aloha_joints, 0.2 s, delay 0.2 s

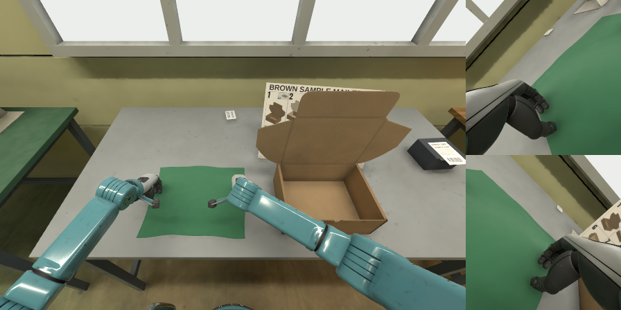R joints 34 6 -61 78 -3 -70 63, 481 -17 835, 0 -1 -100, 100 -3 0, 29, tips 15 25 124, 21 69 125, 4 69 125. L joints 13 27 -21 93 15 -57 22, 484 272 835, 1 0 -100, -100 2 -1, 29, tips 15 -25 124, 21 -68 125, 4 -69 125. Torso joints 411. Base. Head 0 48. Camera 115 0 1466, 67 0 -74, 0 -100 0
[0.219, 0.471, -0.358, 1.614, 0.263, -0.989, 0.388, 0.30, 0.015, -0.025, 0.124, 0.021, -0.068, 0.125, 0.004, -0.069, 0.125, 0.595, 0.113, -1.057, 1.364, -0.053, -1.230, 1.096, 0.30, 0.015, 0.025, 0.124, 0.021, 0.069, 0.125, 0.004, 0.069, 0.125, 0.411, 0.000, 0.000, 0.000, 0.001, 0.840]

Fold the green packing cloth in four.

[0.222, 0.466, -0.361, 1.599, 0.262, -0.979, 0.385, 0.21, 0.015, -0.030, 0.124, 0.021, -0.065, 0.125, 0.004, -0.065, 0.125, 0.593, 0.111, -1.057, 1.350, -0.052, -1.218, 1.097, 0.20, 0.015, 0.030, 0.124, 0.021, 0.064, 0.125, 0.004, 0.064, 0.125, 0.411, 0.000, 0.000, 0.000, 0.001, 0.840]
